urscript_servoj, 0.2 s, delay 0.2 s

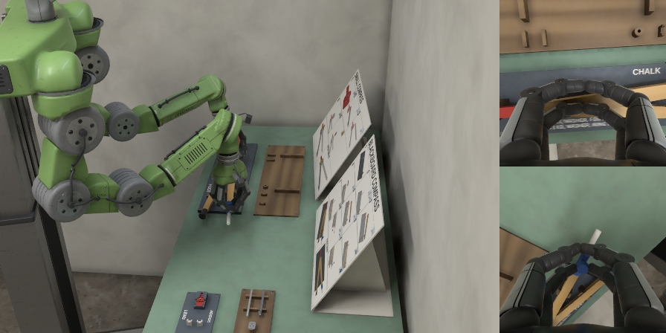R joints -28 -19 76 55 58 -144 -111, 435 -3 66, 0 1 -100, -96 -29 0, 0, tips 18 -8 143, 18 3 142, -18 14 146, -18 -15 146. L joints 21 -32 89 46 47 -108 83, 504 305 45, 29 -12 -95, -36 -93 1, 0, tips 18 9 130, 18 -4 130, -18 -6 129, -18 7 129. Torso joints 685. Base. Camera 292 -1435 1035, 12 85 -51, 99 -16 -4
servoj([-0.4942, -0.3327, 1.3199, 0.9580, 1.0093, -2.5200, -1.9402]) # right
rq_move(255) # right
set_thumb([0.018, -0.008, 0.143]) # right
set_index([0.018, 0.003, 0.142]) # right
set_middle([-0.018, 0.014, 0.146]) # right
set_ring([-0.018, -0.015, 0.146]) # right
servoj([0.3706, -0.5605, 1.5458, 0.7963, 0.8159, -1.8822, 1.4501]) # left
rq_move(255) # left
set_thumb([0.018, 0.009, 0.130]) # left
set_index([0.018, -0.004, 0.130]) # left
set_middle([-0.018, -0.006, 0.129]) # left
set_ring([-0.018, 0.007, 0.129]) # left
set_torso([0.685])
set_base([0.000, 0.000, 0.0000])

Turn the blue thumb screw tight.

servoj([-0.5235, -0.4512, 1.4849, 0.8695, 0.9281, -2.4250, -1.0560]) # right
rq_move(234) # right
set_thumb([0.018, -0.015, 0.145]) # right
set_index([0.018, 0.012, 0.145]) # right
set_middle([-0.018, 0.012, 0.145]) # right
set_ring([-0.018, -0.013, 0.145]) # right
servoj([0.3715, -0.5616, 1.5483, 0.7976, 0.8185, -1.8851, 1.4507]) # left
set_thumb([0.018, 0.006, 0.129]) # left
set_index([0.018, -0.003, 0.129]) # left
set_middle([-0.018, -0.005, 0.129]) # left
set_ring([-0.018, 0.005, 0.129]) # left
set_torso([0.682])
set_base([0.000, 0.000, 0.0003])
